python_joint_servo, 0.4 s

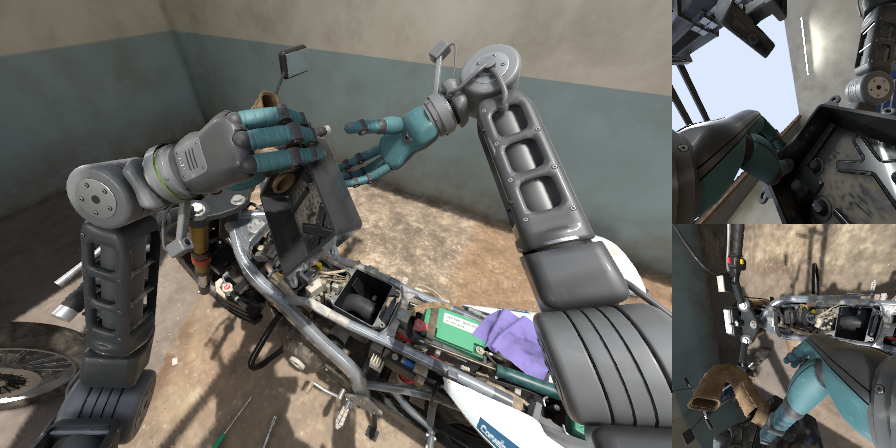R joints 91 -1 -31 33 -89 100 -92, 627 58 1210, -49 87 -5, 38 16 -91, 96, tips 15 -9 124, 21 102 126, 4 103 125, -12 104 122. L joints 45 24 -6 114 105 -54 -74, 502 88 1274, 64 -76 -13, 50 54 -68, 0, tips 19 -43 122, 21 -56 125, 5 -52 123, -12 -50 120. Torso joints 255. Base. Camera 241 13 1423, 71 12 -70, 16 -99 0
right.servo_j([1.589, -0.016, -0.546, 0.580, -1.554, 1.751, -1.606])
right.gripper.move(0.096)
right.move_thumb(0.015, -0.009, 0.124)
right.move_index(0.021, 0.102, 0.126)
right.move_middle(0.004, 0.103, 0.125)
right.move_ring(-0.012, 0.104, 0.122)
left.servo_j([0.786, 0.415, -0.104, 1.998, 1.841, -0.944, -1.290])
left.gripper.move(0.000)
left.move_thumb(0.019, -0.043, 0.122)
left.move_index(0.021, -0.056, 0.125)
left.move_middle(0.005, -0.052, 0.123)
left.move_ring(-0.012, -0.050, 0.120)
torso.move(0.255)
base.move(0.000, 0.000, 0.000)

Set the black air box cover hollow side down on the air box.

right.servo_j([1.552, -0.028, -0.536, 0.608, -1.534, 1.749, -1.577])
right.move_index(0.021, 0.104, 0.126)
right.move_middle(0.004, 0.104, 0.125)
right.move_ring(-0.013, 0.104, 0.122)
left.servo_j([0.788, 0.379, -0.088, 1.961, 1.897, -0.991, -1.392])
left.move_thumb(0.019, -0.065, 0.110)
left.move_index(0.019, -0.034, 0.115)
left.move_middle(0.005, -0.050, 0.123)
